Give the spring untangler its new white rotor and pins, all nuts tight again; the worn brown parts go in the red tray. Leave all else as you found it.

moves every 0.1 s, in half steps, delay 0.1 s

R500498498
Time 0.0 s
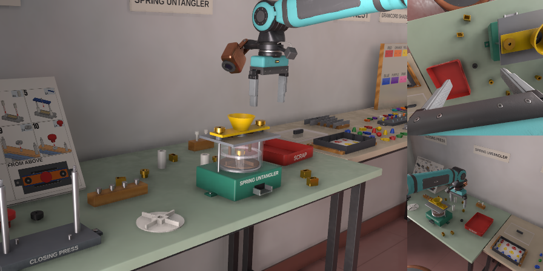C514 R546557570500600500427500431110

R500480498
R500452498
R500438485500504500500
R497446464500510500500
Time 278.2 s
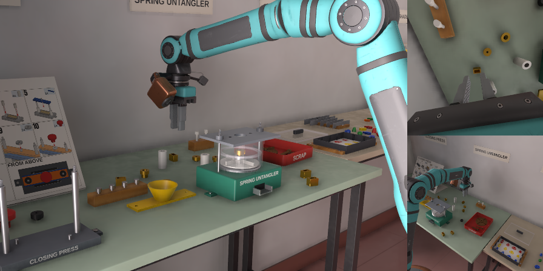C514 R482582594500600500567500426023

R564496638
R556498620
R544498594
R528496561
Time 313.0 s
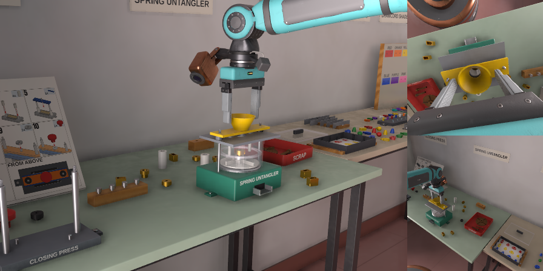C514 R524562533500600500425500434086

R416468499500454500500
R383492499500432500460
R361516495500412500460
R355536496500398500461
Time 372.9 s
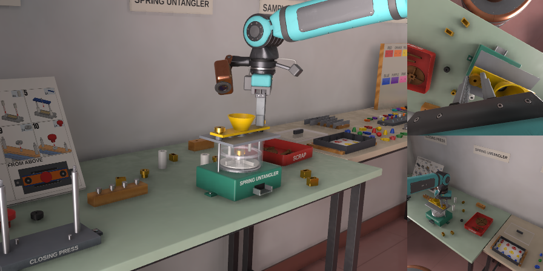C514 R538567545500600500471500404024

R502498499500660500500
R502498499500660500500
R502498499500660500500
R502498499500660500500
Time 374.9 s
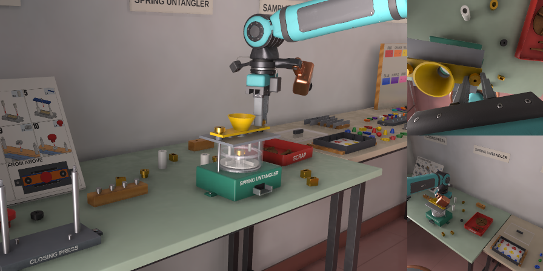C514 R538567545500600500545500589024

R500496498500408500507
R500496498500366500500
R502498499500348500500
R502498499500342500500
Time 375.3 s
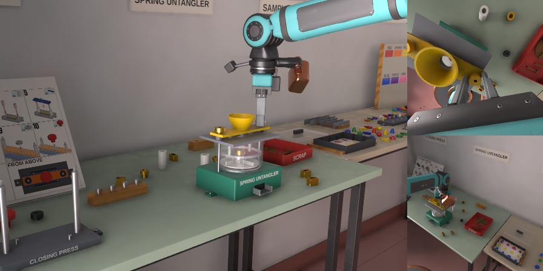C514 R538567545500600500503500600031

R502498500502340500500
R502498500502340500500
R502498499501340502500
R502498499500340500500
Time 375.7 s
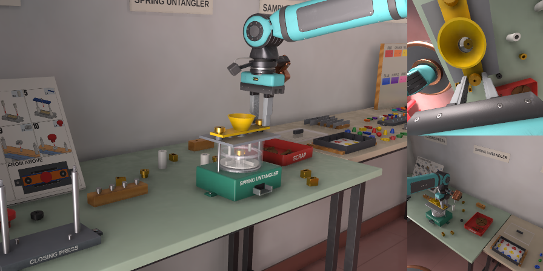C514 R538567545500600500436500577031

R502498499500340500500
R500498498500340500500
R500498498500340502500
R500498498500340502500
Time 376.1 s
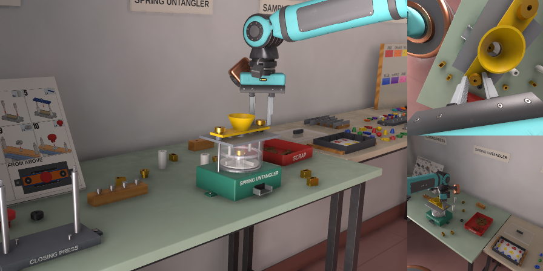C514 R538567545500600500400500494031

R502498499500338502500
R502498500500338500500
R502498500500338500500
R502498500500340500500
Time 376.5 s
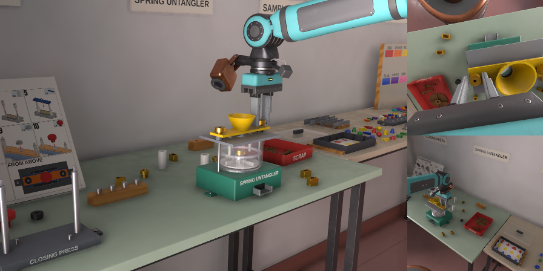C514 R538567545500600500437500422031

R502498499500340500500
R502498499500340500500
R500498498500340500500
R500498498500340500500
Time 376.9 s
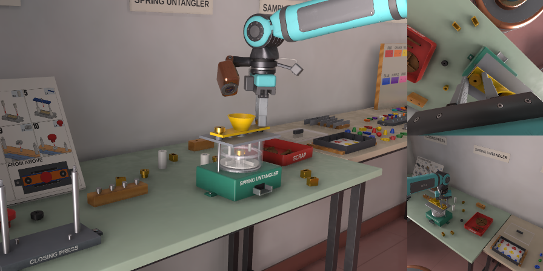C514 R538567545500600500505500400031

R500498498500340500500
R502498499498338500500
R502498500498338500500
R502498500500338500500
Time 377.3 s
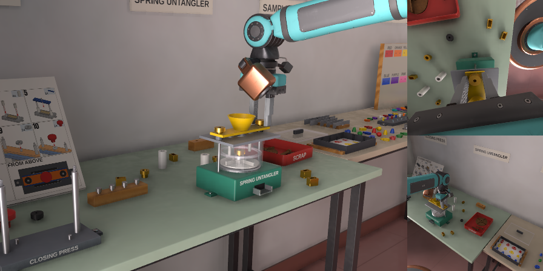C514 R538567545500600500577501436031

R500498500500340500500
R500498498500340500500
R500498498500348500500
R500498498500386500500
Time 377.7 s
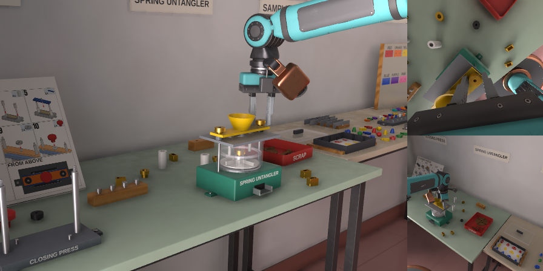C514 R538567545500600500597501525031

R502500499500438500487
R502500499502514499500
R502500499500580498500
R502500499500628500500
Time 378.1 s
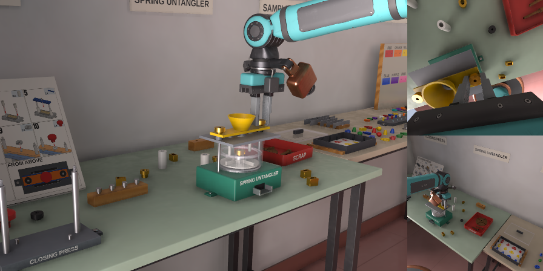C514 R538567545500600500585500552024

R502500499500650500492
R502500499500658500500
R502500499500660500500
R502500499500660500500
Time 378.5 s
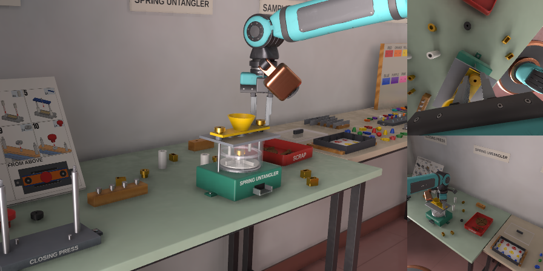C514 R538567545500600500598500481024

R502498499500662500500
R502498499500662500500
R502498499500662500500
R502498499500660500500
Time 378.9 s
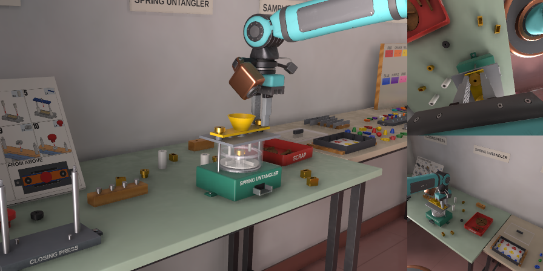C514 R538567545500600500552500414024

R502498499500660500500
R502498499500660500500
R502498499500662500500
R502498499500662500500
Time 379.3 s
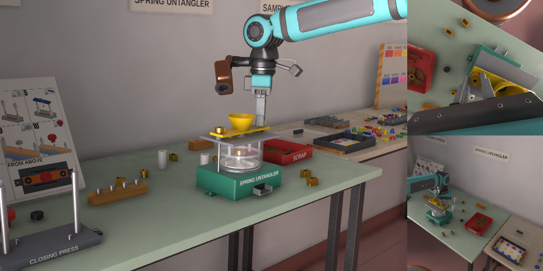C514 R538567545500600500472500404024

R502498499500662500500
R502498499500660500500
R502498499500660500500
R502498499500660500500
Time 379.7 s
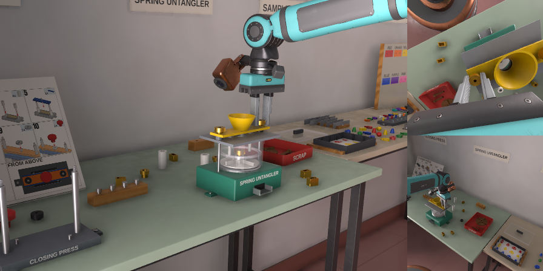C514 R538567545500600500410500457024

R502498499500660500500
R502498499500660500500
R502498499500662500500
R500498498500662500500
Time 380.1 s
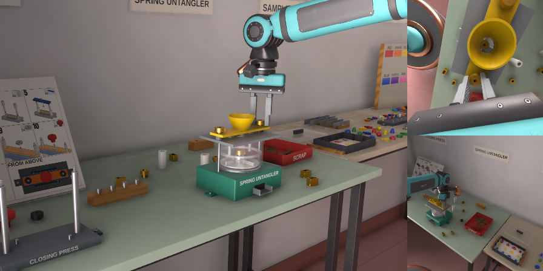C514 R538567545500600500407500537024

R500498498500662500500
R500498498500660500500
R502498499500660500500
R502498499500660500500
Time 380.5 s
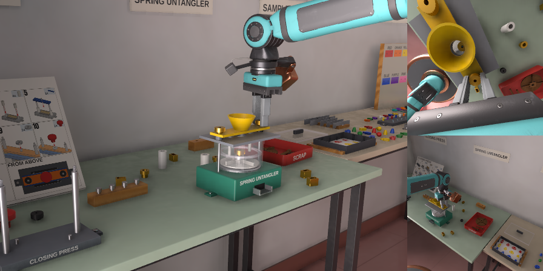C514 R538567545500600500465500594024

R502498499500654500500
R502498499500614500500
R502498499500570500500
hold
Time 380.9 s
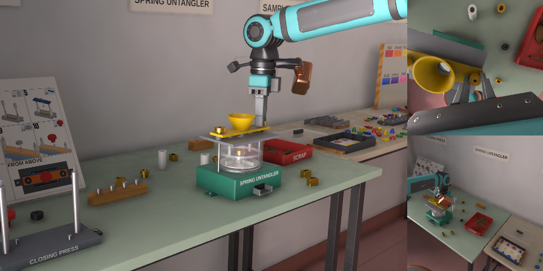C514 R538567545500600500537500593024

hold
hold
hold
hold
R500498498500456500510
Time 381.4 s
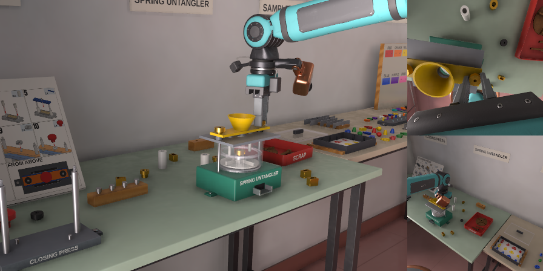C514 R538567545500600500545500589024

R500498498500410500507
R500498498500372500500
R502498500500354500500
R502498500500350500500
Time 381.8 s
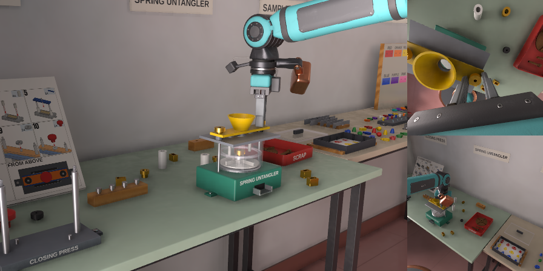C514 R538567545500600500523500597031

R502498499502346500500
R502498499502346500500
R500498498501346502500
R500498498500346500500
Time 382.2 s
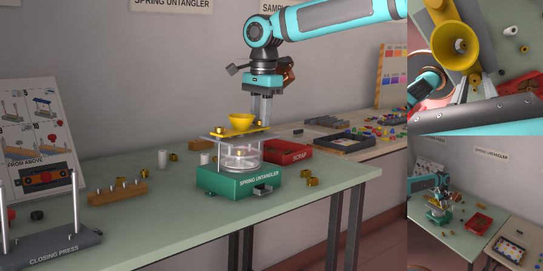C514 R538567545500600500440500580031

R500498498500346500500
R502498499500346500500
R502496499500346502500
R502496499500346502500
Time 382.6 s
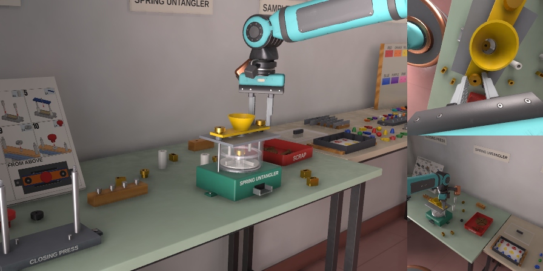C514 R538567545500600500401500513031

R502498500500346502500
R502498500500346500500
R502498500500346500500
R500498498500346500500
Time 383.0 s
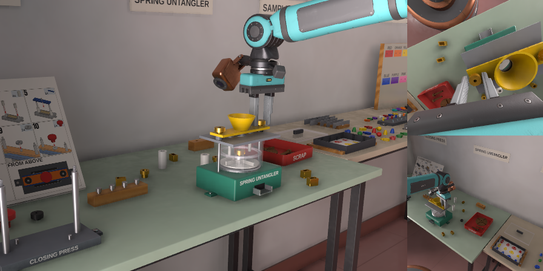C514 R538567545500600500422500438031

R500498498500354500500
R500498498500390502500
hold
R502498499500470500500
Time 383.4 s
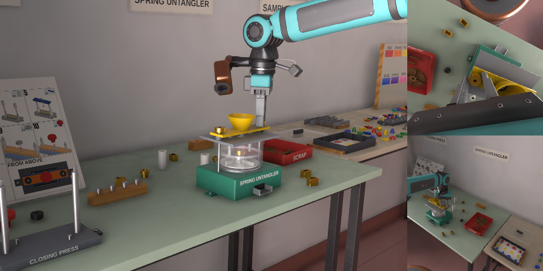C514 R538567545500600500479500402031

hold
hold
R500498498500500500483
hold
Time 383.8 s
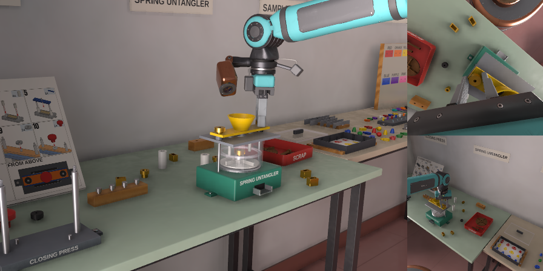C514 R538567545500600500499500400031

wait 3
R502498499
hold
hold
R502498499500540500500
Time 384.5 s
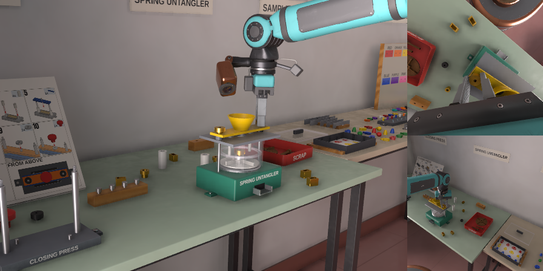C514 R538567545500600500498500400024

R502498499500582500500
R502498499500618500500
R502498499500636500500
R502498499500642500500
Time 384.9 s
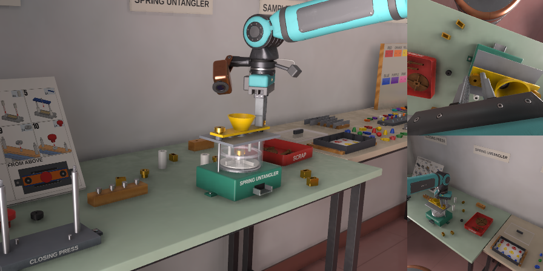C514 R538567545500600500461500408024

R502498499500644500500
R502496499500644500500
R502496499500644500500
R502496499500644500500
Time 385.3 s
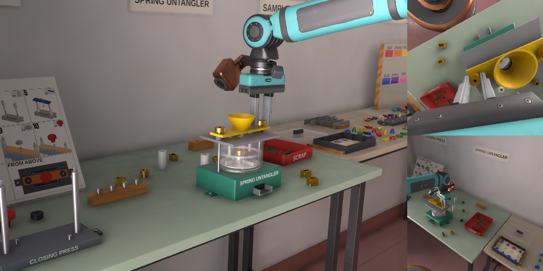C514 R538567545500600500409500458024

R502496499500642500500
R500496498500642500500
R500496498500642500500
R500496498500644500500
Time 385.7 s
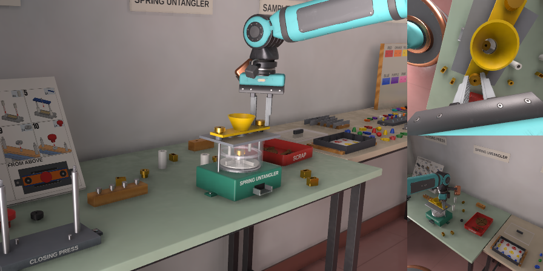C514 R538567545500600500405500530024

R500498498500500500500
hold
hold
hold
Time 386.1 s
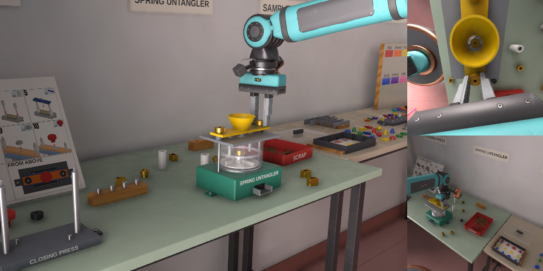C514 R538567545500600500415500552023

hold
R502498500500500500500
R502498500500534500500
R502498500500572500500
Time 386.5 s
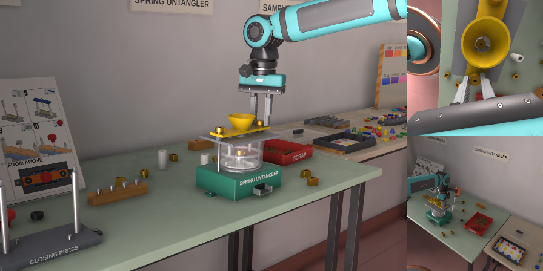C514 R538567545500600500408500540023

R502498500500604500500
R502498500500620500500
R502498499500628500500
R500498498500624500500
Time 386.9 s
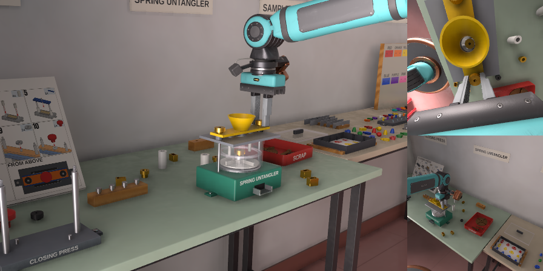C514 R538567545500600500432500573023

R500498498500594500500
R500498498500558500500
hold
hold
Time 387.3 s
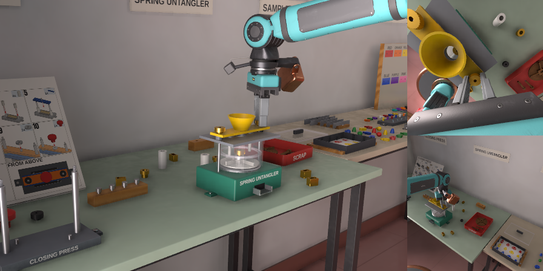C514 R538567545500600500480500598023

hold
hold
R502498499500502500511
hold
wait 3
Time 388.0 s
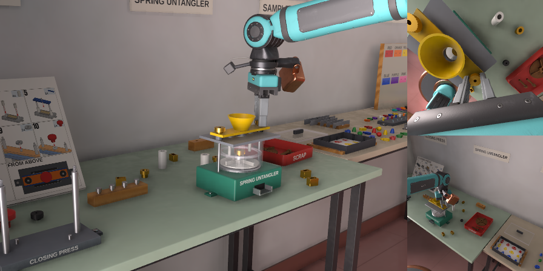C514 R538567545500600500483500598023

hold
hold
hold
R500472500
R499448498500494500500
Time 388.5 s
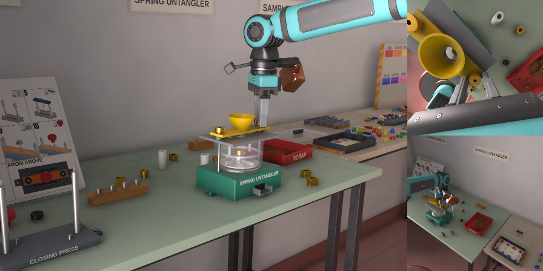C514 R538567545500600500483500599034

R490432491500468500500
R480432480500434500500
R467450469500402500500
R457468460500380500500
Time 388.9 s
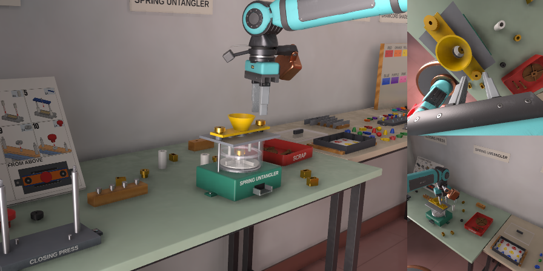C514 R536558544500600500466500594034

R454484455500370500500
R452492455500364500500
R453496457500364500500
R455498457500362500500
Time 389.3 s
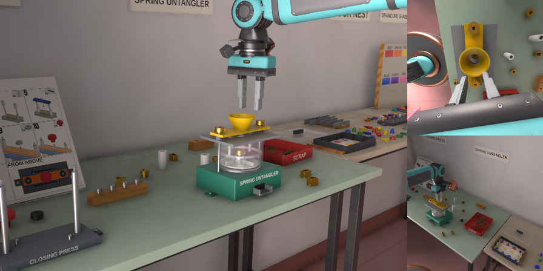C514 R529555537501600500415500553034

R457498458498362500500
R457498458498362501500
R455498457498362501500
R455498457498362501500
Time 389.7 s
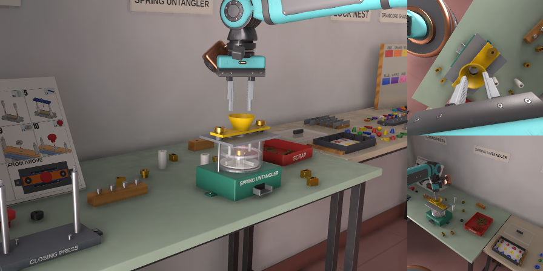C514 R522556531501600500401501484034

R452500455500362502500
R452504455500364502500
R455522457500370502500
R463540466498382501500
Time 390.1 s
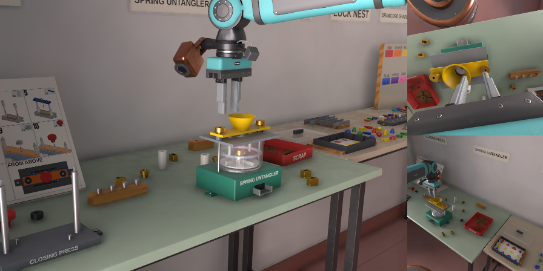C514 R515556525501600500436501423034

R477558478498416500500
R489564487498450500500
R497550495
hold
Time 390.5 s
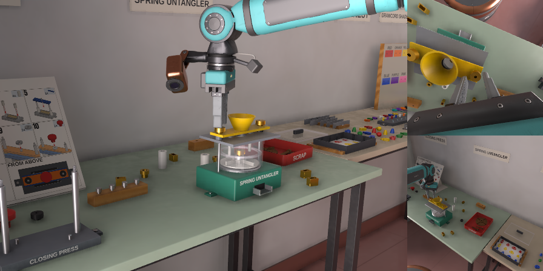C514 R511564521501600500475500403034

hold
R502502499
hold
hold
R502498499500500502480
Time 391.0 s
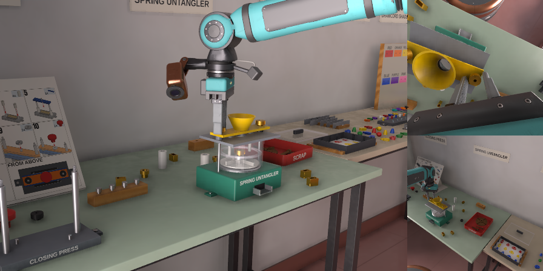C514 R511567521501600500477500403034

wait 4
R502498499500500500500
hold
hold
R502498500500540500500
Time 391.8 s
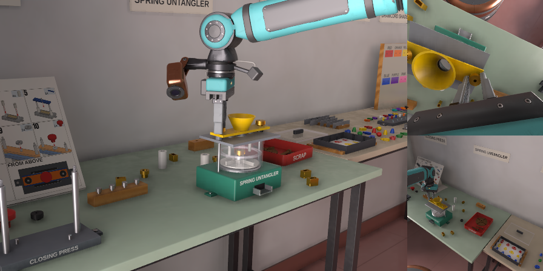C514 R511567521500600500477500403024

R502498500500578500500
R502498500500614500500
R502498500500624500500
R502498499502606500500
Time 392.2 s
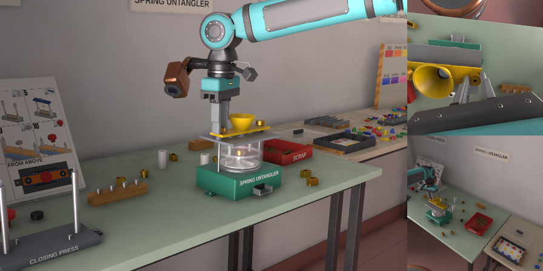C514 R511567521500600500450500413024

R502498499502582500500
R502498499502562500500
R502498499500492500500
hold
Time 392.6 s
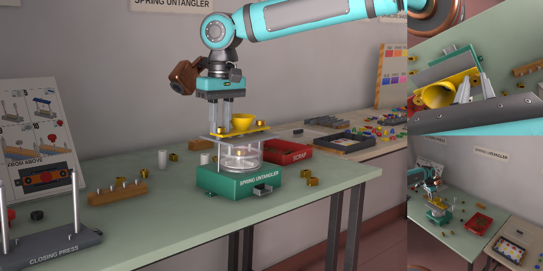C514 R511567521500600500415500447024

hold
hold
hold
R502498500500536500500
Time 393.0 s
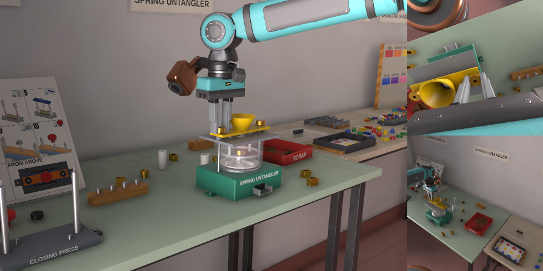C514 R511567521500600500421500439023

R502498500500576500500
R502498500500612500500
R502498500500628500500
R502498500500634500500
